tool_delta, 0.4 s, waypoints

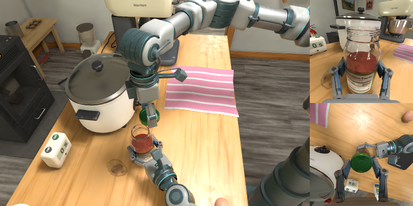R -39 467 391, 2 100 0, 28 -1 -96, 59. L -74 610 383, -51 9 85, 86 0 52, 73. Camera 687, -3 73 68, 100 5 0

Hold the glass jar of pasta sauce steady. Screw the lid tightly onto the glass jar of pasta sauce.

R446507518501498496490 L500500499500500500490
